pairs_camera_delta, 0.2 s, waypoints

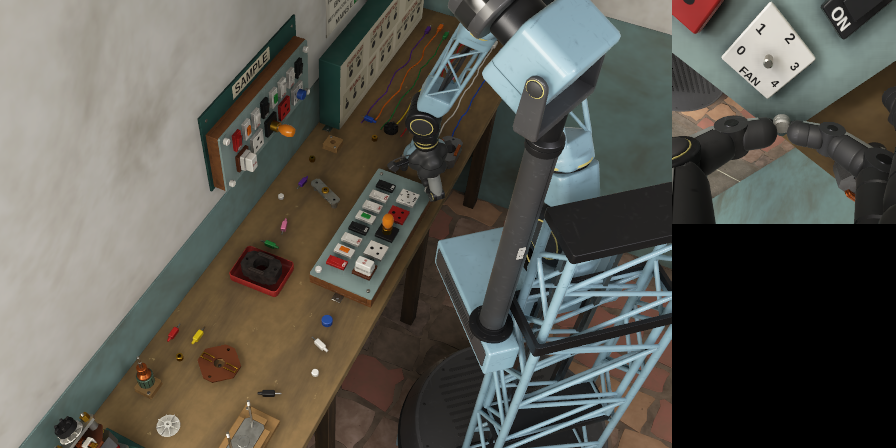R 239 -94 2027, 12 58 81, -31 -75 58, 8, tips 0 -18 158, 30 96 176, 0 13 160, -30 96 176. Camera 2347, 1 -64 -77

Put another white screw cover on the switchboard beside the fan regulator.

position x=+0 y=+1 z=+1 grip=-8 thumb thumb_x=+0 thumb_y=+5 thumb_z=-3 index index_x=+0 index_y=+0 index_z=+0 middle middle_x=+0 middle_y=-8 middle_z=-4 ring ring_x=+0 ring_y=+0 ring_z=+0
